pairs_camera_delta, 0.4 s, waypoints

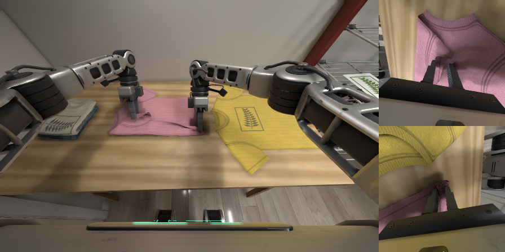R 40 1 541, 1 95 32, 2 32 -95, 18. L -231 -52 577, 1 90 44, -2 -44 90, 28. Base. Head 0 54. Camera 1283, 0 -58 -81

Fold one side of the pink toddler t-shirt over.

R: position x=+0 y=-7 z=+0 rotation rx=+3.6 ry=+0.1 rz=+0.1 grip=+16 | L: position x=+0 y=-7 z=+0 rotation rx=+3.4 ry=+0.0 rz=+0.0 grip=+6 | base forward=+0 left=+0 turn_left=+0.0
